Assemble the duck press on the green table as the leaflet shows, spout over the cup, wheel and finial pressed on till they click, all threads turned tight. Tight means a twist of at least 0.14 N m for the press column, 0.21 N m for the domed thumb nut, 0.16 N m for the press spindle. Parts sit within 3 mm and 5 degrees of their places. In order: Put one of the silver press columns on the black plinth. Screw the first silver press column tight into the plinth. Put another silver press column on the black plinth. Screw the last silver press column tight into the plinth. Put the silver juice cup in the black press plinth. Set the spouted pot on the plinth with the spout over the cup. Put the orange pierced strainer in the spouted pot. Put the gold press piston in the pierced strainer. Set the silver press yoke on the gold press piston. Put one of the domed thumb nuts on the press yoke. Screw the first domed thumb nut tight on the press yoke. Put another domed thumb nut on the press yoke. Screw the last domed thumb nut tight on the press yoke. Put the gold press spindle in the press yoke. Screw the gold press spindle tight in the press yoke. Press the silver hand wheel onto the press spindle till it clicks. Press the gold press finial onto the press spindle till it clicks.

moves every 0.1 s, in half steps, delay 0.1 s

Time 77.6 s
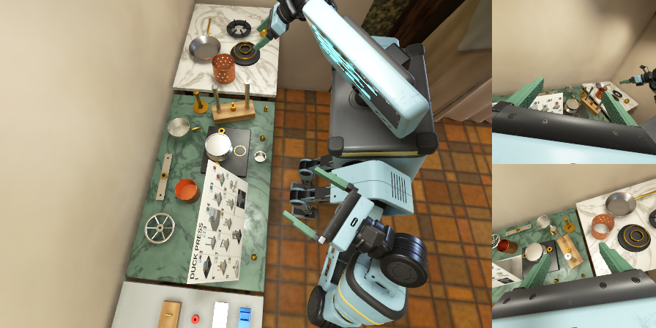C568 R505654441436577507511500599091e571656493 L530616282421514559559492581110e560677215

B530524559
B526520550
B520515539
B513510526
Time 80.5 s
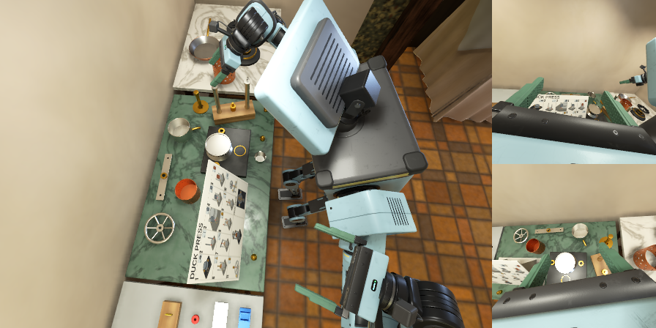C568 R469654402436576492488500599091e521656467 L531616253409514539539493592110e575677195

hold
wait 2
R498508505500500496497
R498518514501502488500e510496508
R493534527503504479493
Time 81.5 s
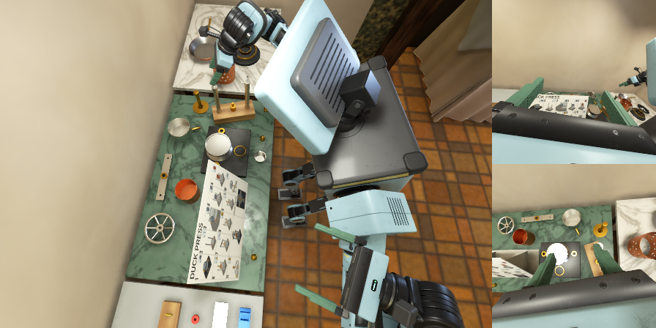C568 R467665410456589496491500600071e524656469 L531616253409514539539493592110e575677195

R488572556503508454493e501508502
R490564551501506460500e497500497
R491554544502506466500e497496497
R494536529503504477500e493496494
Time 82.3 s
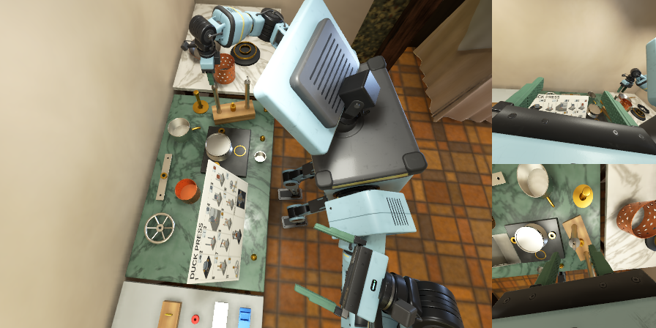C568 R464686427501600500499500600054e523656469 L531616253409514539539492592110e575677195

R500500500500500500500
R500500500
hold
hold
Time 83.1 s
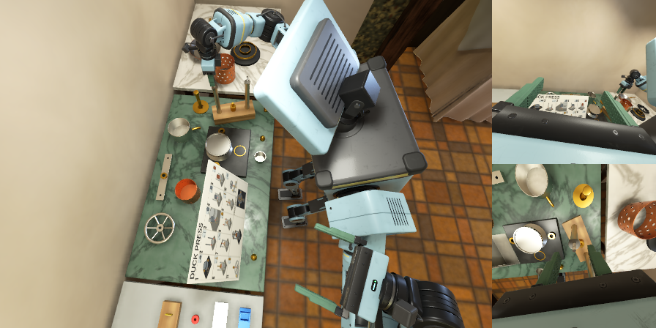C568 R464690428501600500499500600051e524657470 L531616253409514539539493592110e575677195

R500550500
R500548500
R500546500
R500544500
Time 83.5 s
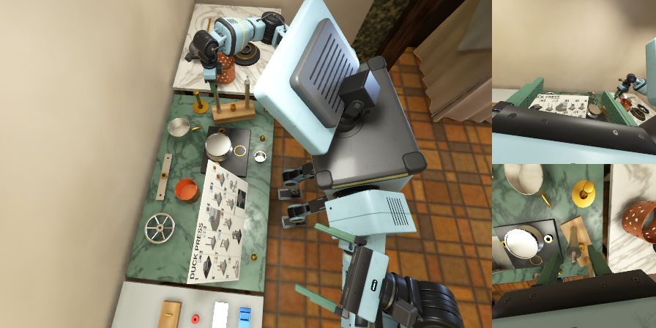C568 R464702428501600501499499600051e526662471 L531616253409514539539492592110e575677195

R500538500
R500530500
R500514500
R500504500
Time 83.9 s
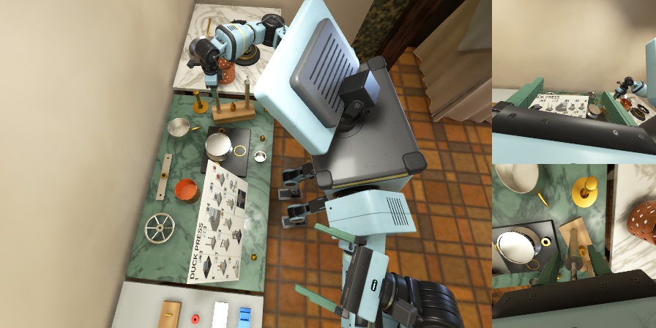C568 R464708428501600501499499600051e526664471 L531616253409514539539493592110e575677195

hold
R500500500500500500493
hold
R500500500500500500493
hold
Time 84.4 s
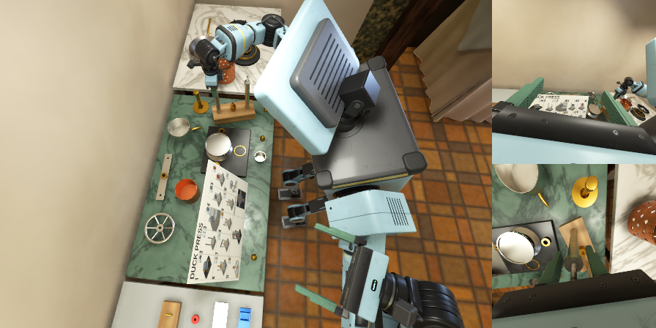C568 R464708428501600501499499600038e526664471 L531616253409514539539493592110e575677195

R500500500500500500493
hold
R500500500500500500493
hold
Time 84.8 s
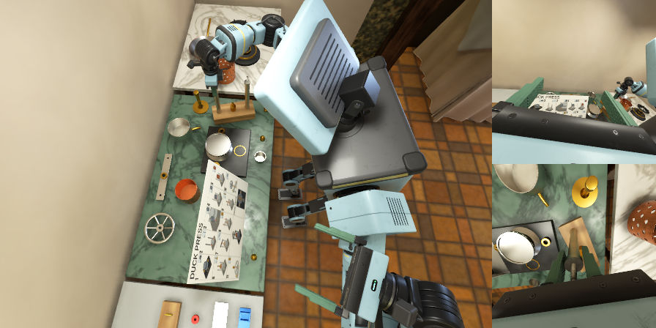C568 R464708428501600501499499600027e526664471 L531616253409514539539493592110e575677195

R500500500500500500493
hold
hold
R500500500500500500504
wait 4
R500486500
R500470500
R500450496
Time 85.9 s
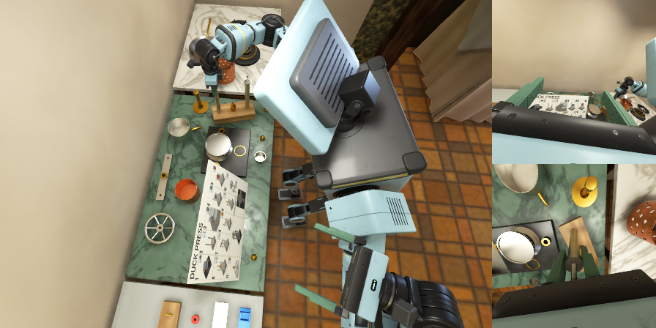C568 R464707428501600501499499600027e526664471 L531616253409514539539493592110e575677195

R502436490500496500500
R500438476501470502500
R500454461499442503500e476482482
R501466449500428500500e473484479
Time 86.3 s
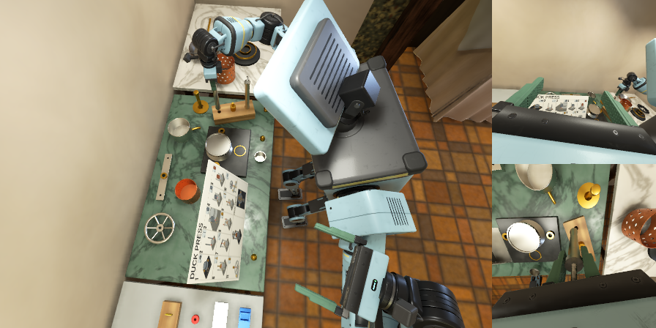C568 R464694423500600501476499597027e522659468 L531616253409514539539493592110e575677195

R500472443500424500500e469486475
R499478441500424500500e471478474
R499478441500424500500e473478475
R501482440500424500500e472474471
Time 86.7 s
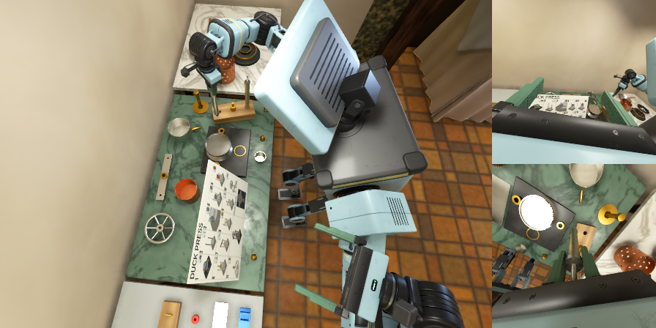C568 R464689412500600501432499574027e517656464 L531616253409514539538493592110e575677195

R500486438500424500500e474474472
R500486438499424503500
R500490438498424501500
R500494438500424500500e473480464
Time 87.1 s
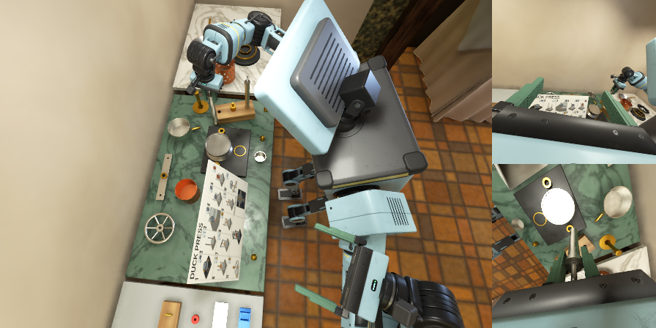C568 R464687396499600500401499517027e509652456 L531616253409514539538493592110e575677195

R500494438500424500500e474474463
R500494438500424500500
R500498438500424500500
R500500438500424500500
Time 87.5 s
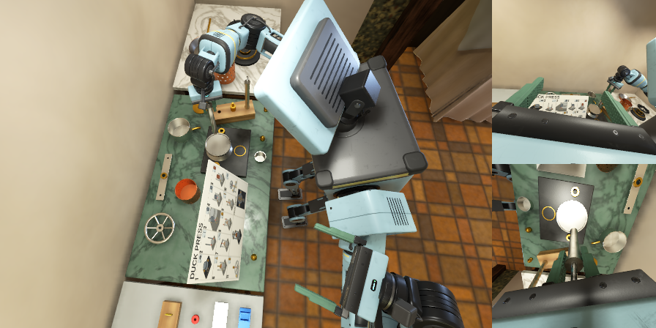C568 R464686383500600500408500460027e503649447 L531616253409514539538492592110e575677195

R500500438500424500500
R500504438500424500500
R500508438500424500500
R501512440500424500500e478502453
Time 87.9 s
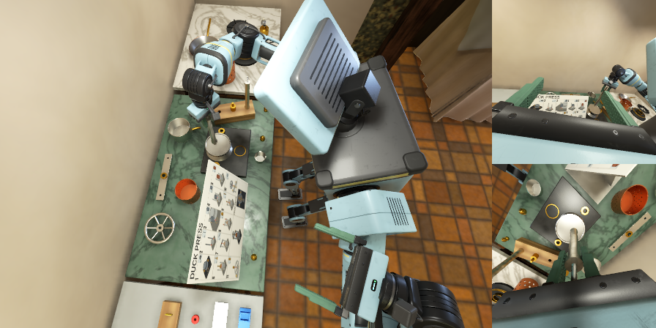C568 R464687371500600500440500420027e498650439 L531616253409514539538493592110e575677195

R500516443500424500500e482502455
R501524445500424500500e484512459
R501530449500424500500e485514458
R501536458500428500500
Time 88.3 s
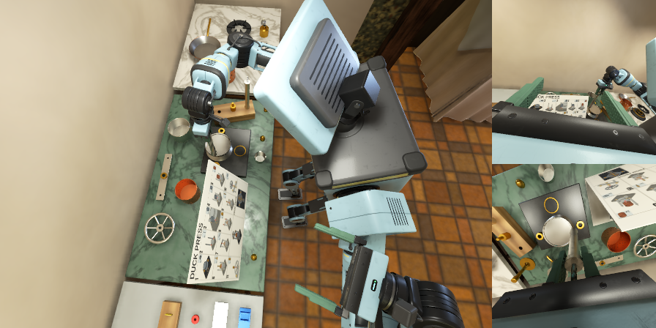C568 R464694357501600500501500400027e493653427 L531616253409514539539492592110e575677195

R498534468500438500500
R502532479500454500500
R501516488500472500500
R502506495500486500500
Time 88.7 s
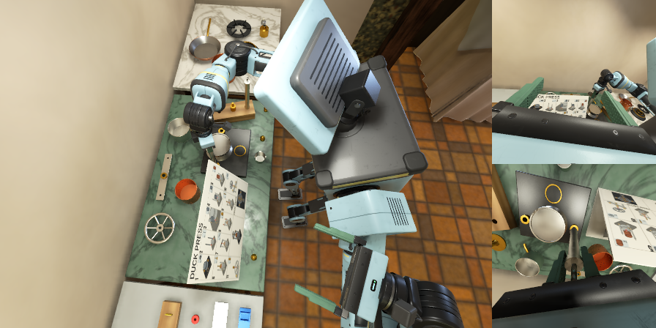C568 R464700352500600500535500406027e492655423 L531616253409514539538492592110e575677195

hold
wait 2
R501500502
R501504502
R501506502
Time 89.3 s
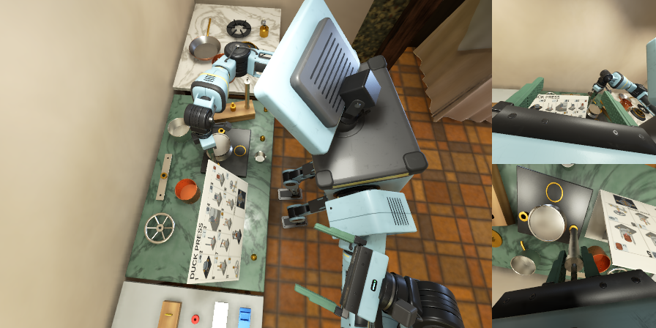C568 R464701352500600500538500408027e492656422 L531616253409514539539493592110e575677195

R501508502
R500508500
R500508500
R500508500
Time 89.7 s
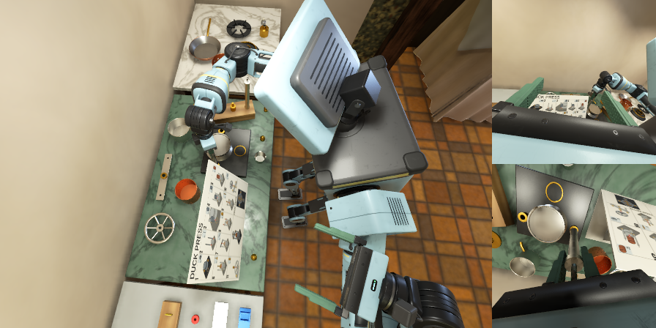C568 R464703352500600500538500408027e492657423 L531616253409514539539493592110e575677195

R500508500
R502508499
R502510499
R500508500
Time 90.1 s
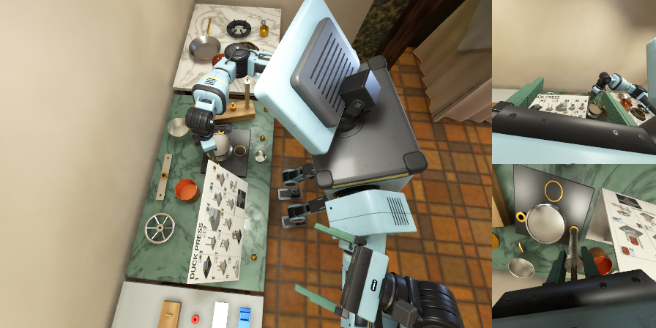C568 R464706352500600500538500408027e492659423 L531616253409514539539492592110e575677195

R500506500
R500498500
hold
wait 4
R500498500500546500507
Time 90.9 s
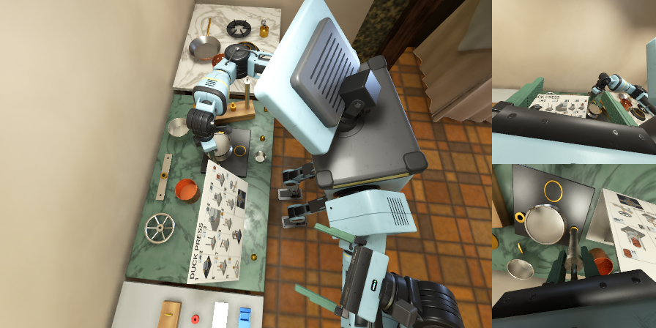C568 R464707352500600500538500408027e492659423 L531616253409514539539492592110e575677195

R500498500500592500500
R500498500502608499500
R500498500502610499500
R500498500500610500500
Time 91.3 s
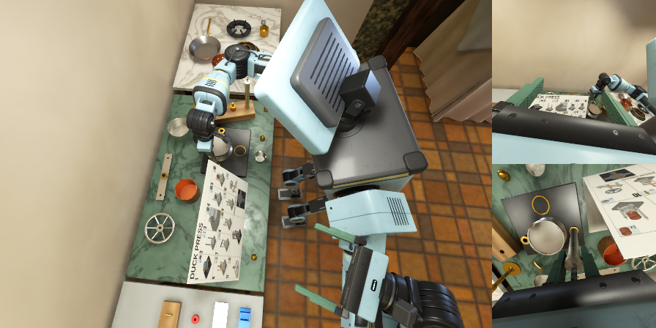C568 R464707352500600500485500401027e492660423 L531616253409514539539492592110e575677195

R500498500500610500500
R500498500500610500500
R500498500500610500500
R500498500500610500500
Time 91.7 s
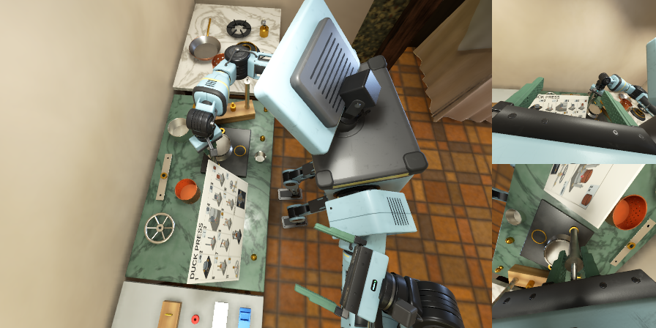C568 R464707352500600500411500454027e492661423 L531616253409514539539492592110e575677195

R500498500500610500500
R500498500502610499500e500494500
R500498500502610499500
R500498500500610500500
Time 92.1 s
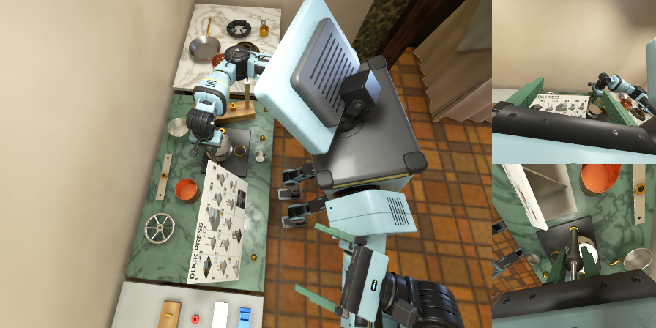C568 R464707352500600501406500534027e492660423 L531616253409514539539493592110e575677195

R500498500500610500500
R500498500500610500500
R500498500500610500500
R500498500500610500500
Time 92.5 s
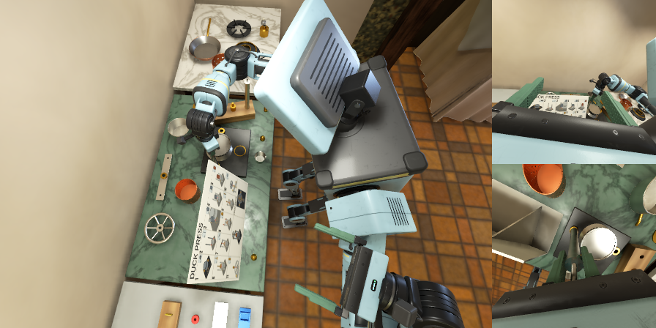C568 R464707352500600500453500588027e492661423 L531616253409514539539492592110e575677195

R500496500500610500500
R500496500500610500500
R500496500502610499500
R500496500502610499500e500494500
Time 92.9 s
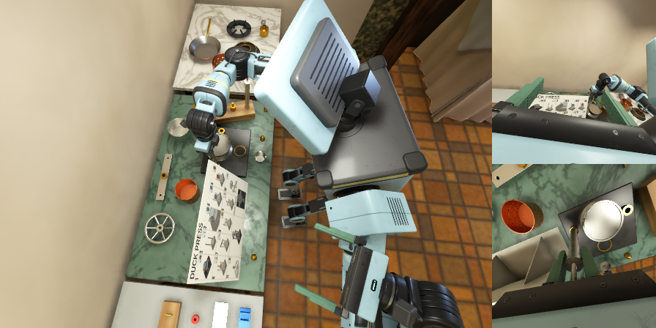C568 R464707352500600500543500590027e492662423 L531616253409514539539492592110e575677195

R500496500500608500500
R500496500500610500500
R500496500500602500500
R500496500500564500500
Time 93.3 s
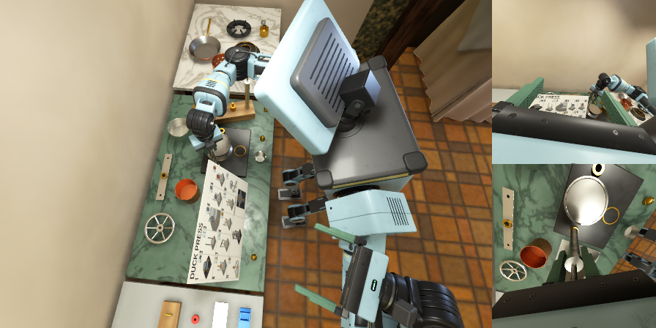C568 R464707352500600500595500530027e492662423 L531616253409514539539492592110e575677195

hold
hold
hold
R500500500500502500512
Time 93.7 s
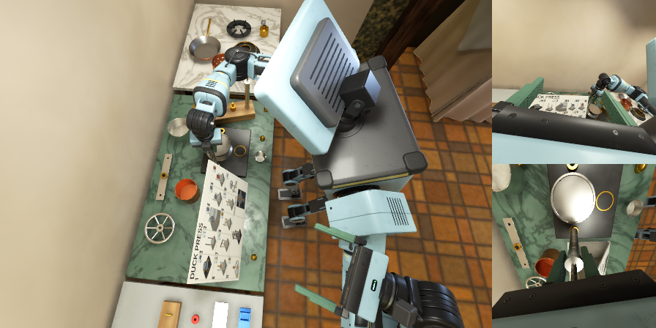C568 R464707352500600500599500512027e492662423 L531616253409514539539493592110e575677195

hold
hold
hold
R502500499500472500500
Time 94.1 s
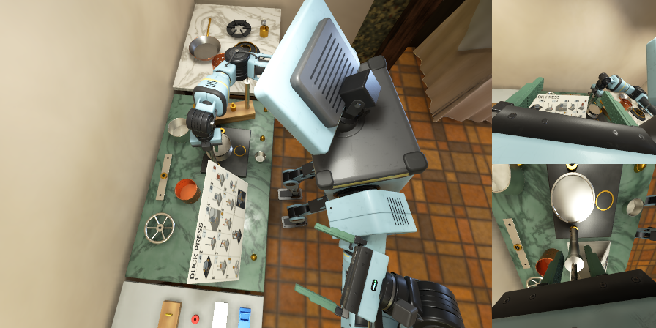C568 R464707352500600500599500511039e492662423 L531616253409514539539493592110e575677195

R502500499500426500500
R502500499500396500500
R500500500500388500500
R500500500500386500500
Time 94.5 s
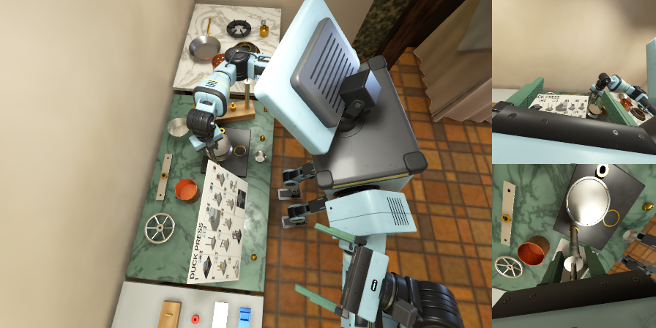C568 R464707352500600500570500571039e492662423 L531616253409514539539492592110e575677195

R500500500500386500500
R500500500500386500500e501492502
R500500500500386500500
R500500500500386500500
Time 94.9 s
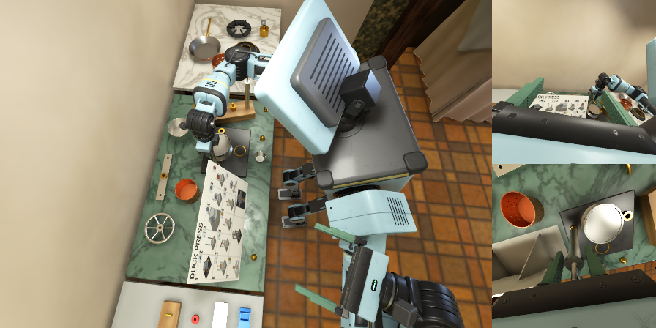C568 R464707352500600501492499600039e492661422 L531616253409514539539493592110e574677195

R500502500500386500500
R500500500498386501500
R500500500498386501500
R501500502500386500500
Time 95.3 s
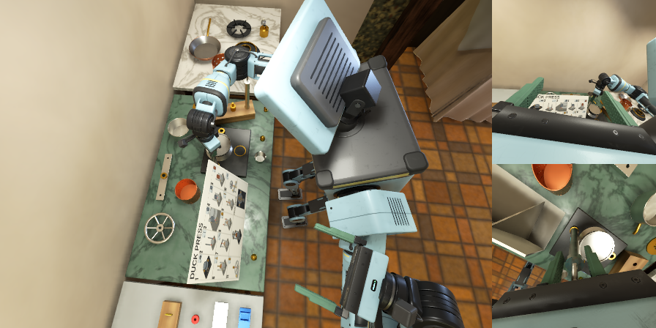C568 R464707352500600500419500558039e492661423 L531616253409514539539492592110e574677195

R500500500500386500500
R500500500500386500500
R500500500500386500500
R500500500500386500500e500492500
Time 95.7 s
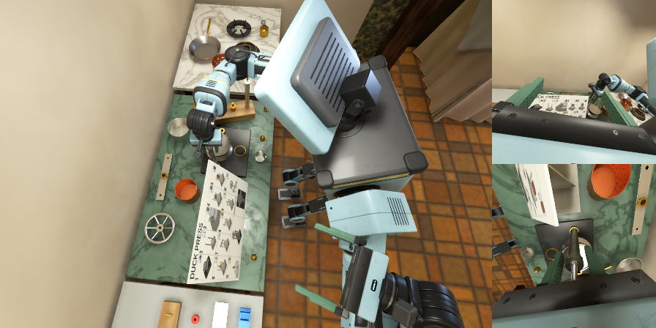C568 R464707352500600500401500487039e492661423 L531616253409514539539492592110e574677195

R500500500500386500500
R500498500500386500500
R500500500500386500500
R500500500500386500500
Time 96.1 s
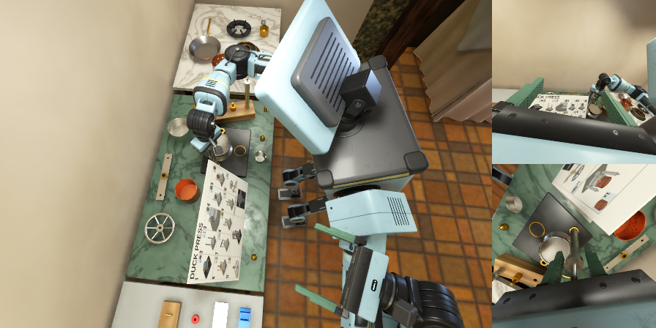C568 R464707352500600500446500416039e492660423 L531616253409514539539493592110e574677195

R500500500500386500500
R500500500500386500500
R500500500500386500500
R500500500500386500500
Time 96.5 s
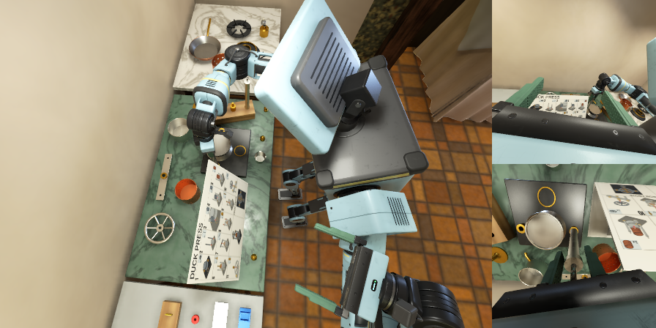C568 R464707352500600500529500404039e492660423 L531616253409514539539492592110e574677195

R500500500500386500500
R500500500500412500497
R500500500500456500500
R500500500500490500497
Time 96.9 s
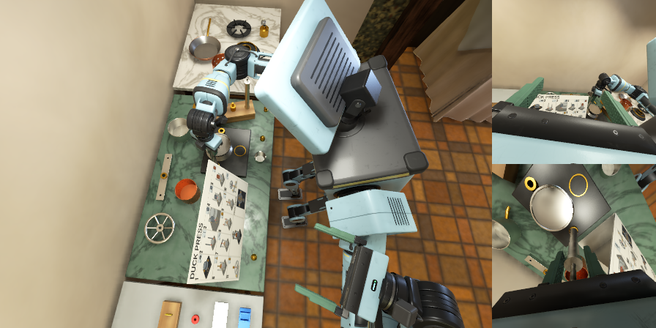C568 R464707352500600500586500448036e492660423 L531616253409514539539492592110e574677195

hold
R500500500500500500497
hold
R500500500500500500497
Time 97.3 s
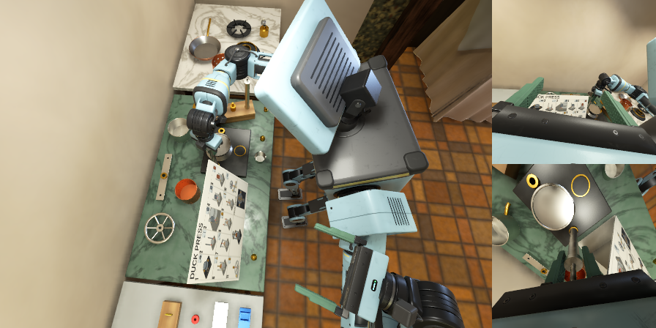C568 R464707352500600500586500449030e492660423 L531616253409514539539493592110e574677195

hold
R502500499500500500497
hold
R502500499500526500500e499492498
R502500499500572500500
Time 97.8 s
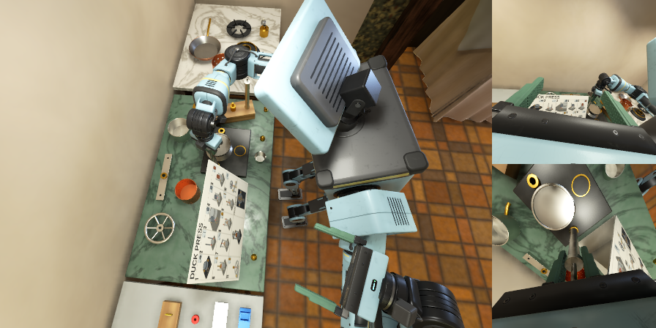C568 R464707352500600500582500442027e492660423 L531616253409514539539493592110e574677195

R502500499500602500500
R502500499502612499500
R502500499502614499500
R502500499500614500500
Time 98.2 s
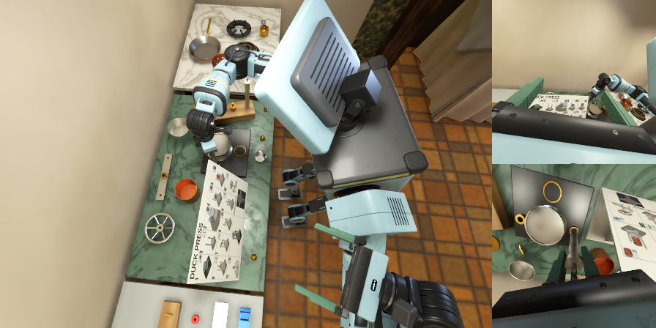C568 R464707352501600501525500403027e492660423 L531616253409514539539493592110e574677195

R502500499500614500500
R502500499500612500500
R502500499500612500500
R502500499500614500500
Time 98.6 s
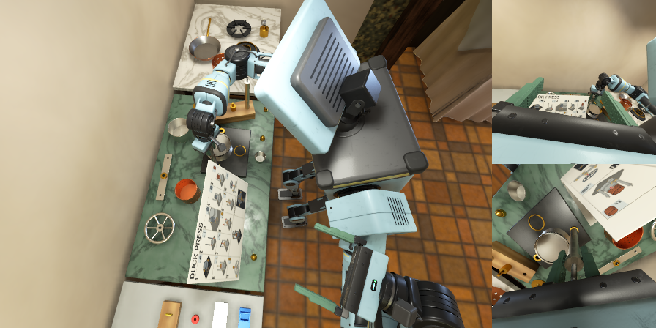C568 R464707352500600500444500417027e492660423 L531616253409514539539493592110e574677195

R502500499500614500500e499494498
R502500499502612499500
R502500499502612499500
R502500499500614500500
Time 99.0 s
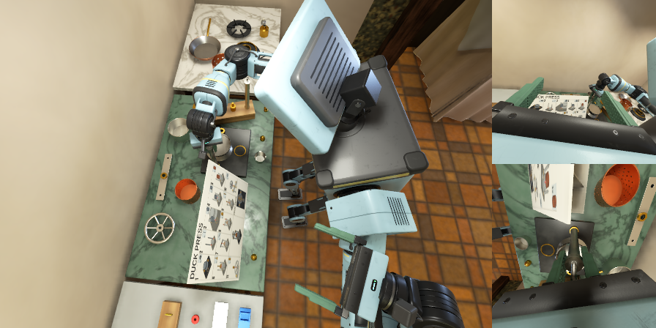C568 R464707352500600501401501488027e492660423 L531616253409514539539493592110e574677195

R502500499500614500500
R502500499500612500500
R502500499500612500500
R502500499500612500500
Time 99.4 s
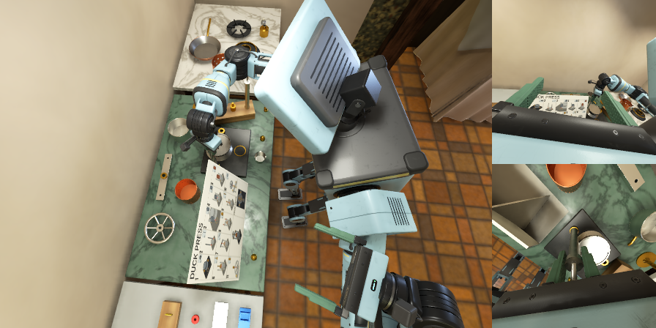C568 R464707352500600500434500575027e492661423 L531616253409514539539492592110e574677195

R502500499500612500500
R502500499500612500500
R502500499502614499500e500496500
R502500499502614499500
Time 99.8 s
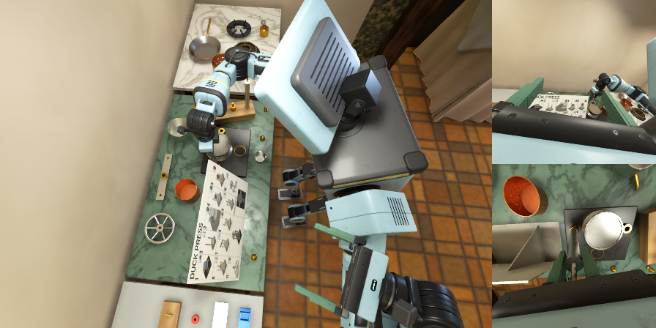C568 R464707352500600500513500599027e492661423 L531616253409514539539492592110e574677195

R502500499500612500500
R502500499500612500500
R502498499500612500500
R502498499500614500500
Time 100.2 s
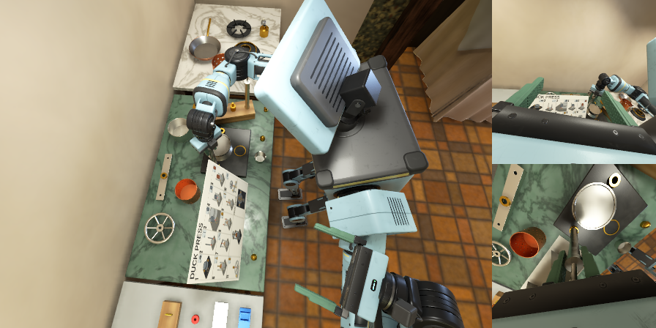C568 R464707352500600500583500556027e492662423 L531616253409514539539492592110e574677195

R502498499502614499500
R502498499502598499500
R502498499500556500500
hold
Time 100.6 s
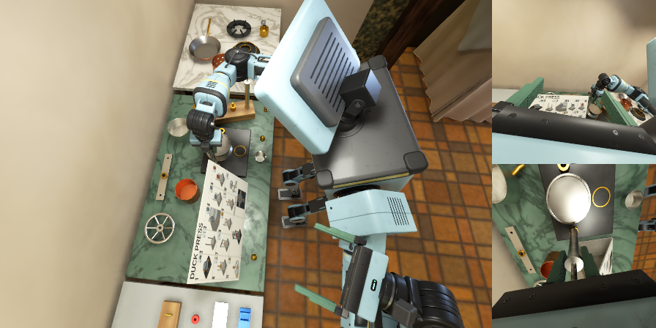C568 R464707352500600501600500492027e492663422 L531616253409514539539493592110e574677195

R502498499500502500500
hold
hold
R502498499500498500511
hold
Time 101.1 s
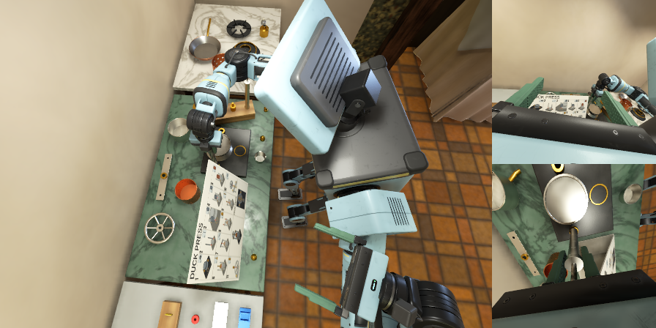C568 R464707352500600501600500491027e492663422 L531616253409514539539493592110e574677195

hold
hold
R498502501500486500500
R498500501500444500500
